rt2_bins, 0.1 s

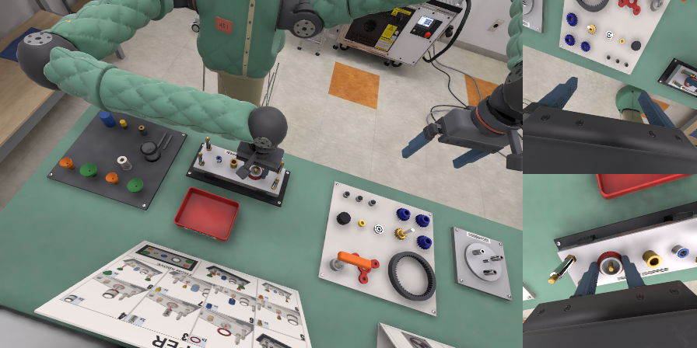R 690 163 54, 0 0 -100, -16 -99 0, 42. L 688 532 273, 0 0 -100, 0 -100 0, 110. Base. Camera 1011 140 678, -45 6 -89, -14 98 13

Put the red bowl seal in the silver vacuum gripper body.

0 128 128 131 129 129 128 158 128 128 128 128 128 128 0 128 128 128
